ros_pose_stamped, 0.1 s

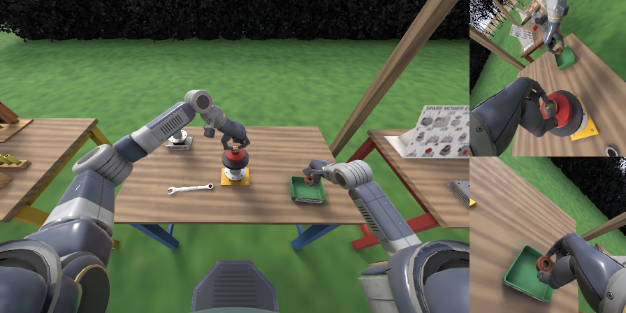R 462 -319 905, 0 0 -100, 99 -11 0, 21, tips 17 21 124, 14 69 125, 6 45 63, -10 43 56, -22 41 51. L 537 -4 1010, 0 0 -100, -12 99 0, 9, tips 21 -29 107, 18 -63 109, 7 -44 63, -10 -42 56, -22 -41 51. Base. Head 0 50. Camera 111 -1 1473, 64 0 -77, 0 -100 0
right_pose: {position: {x: 0.4625, y: -0.3190, z: 0.9048}, orientation: {x: -0.744, y: -0.668, z: -0.001, w: 0.000}}
right_gripper: {position: 0.0210}
right_thumb: {thumb_x: 0.0166, thumb_y: 0.0208, thumb_z: 0.1241}
right_index: {index_x: 0.0145, index_y: 0.0688, index_z: 0.1252}
right_middle: {middle_x: 0.0064, middle_y: 0.0448, middle_z: 0.0627}
right_ring: {ring_x: -0.0100, ring_y: 0.0430, ring_z: 0.0557}
right_little: {little_x: -0.0219, little_y: 0.0414, little_z: 0.0507}
left_pose: {position: {x: 0.5372, y: -0.0042, z: 1.0096}, orientation: {x: 0.060, y: -0.998, z: -0.001, w: 0.002}}
left_gripper: {position: 0.0092}
left_thumb: {thumb_x: 0.0209, thumb_y: -0.0294, thumb_z: 0.1071}
left_index: {index_x: 0.0175, index_y: -0.0631, index_z: 0.1091}
left_middle: {middle_x: 0.0066, middle_y: -0.0440, middle_z: 0.0629}
left_ring: {ring_x: -0.0101, ring_y: -0.0416, ring_z: 0.0560}
left_little: {little_x: -0.0218, little_y: -0.0414, little_z: 0.0509}
base: {forward: 0.0000, left: 0.0000, turn_left: 0.000}
head: {pan: 0.002, tilt: 0.874}

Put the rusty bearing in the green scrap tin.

right_pose: {position: {x: 0.4626, y: -0.3185, z: 0.9051}, orientation: {x: -0.744, y: -0.668, z: -0.001, w: 0.000}}
right_gripper: {position: 0.0058}
right_thumb: {thumb_x: 0.0189, thumb_y: 0.0472, thumb_z: 0.1169}
right_index: {index_x: 0.0194, index_y: 0.0432, index_z: 0.1163}
right_middle: {middle_x: 0.0064, middle_y: 0.0449, middle_z: 0.0626}
right_ring: {ring_x: -0.0102, ring_y: 0.0433, ring_z: 0.0556}
right_little: {little_x: -0.0215, little_y: 0.0415, little_z: 0.0506}
left_pose: {position: {x: 0.5376, y: -0.0023, z: 1.0097}, orientation: {x: 0.241, y: -0.971, z: -0.001, w: 0.000}}
left_gripper: {position: 0.0158}
left_thumb: {thumb_x: 0.0189, thumb_y: -0.0253, thumb_z: 0.1067}
left_index: {index_x: 0.0170, index_y: -0.0681, index_z: 0.1081}
left_middle: {middle_x: 0.0066, middle_y: -0.0435, middle_z: 0.0684}
left_ring: {ring_x: -0.0101, ring_y: -0.0410, ring_z: 0.0590}
left_little: {little_x: -0.0218, little_y: -0.0409, little_z: 0.0539}
base: {forward: 0.0000, left: 0.0001, turn_left: 0.000}
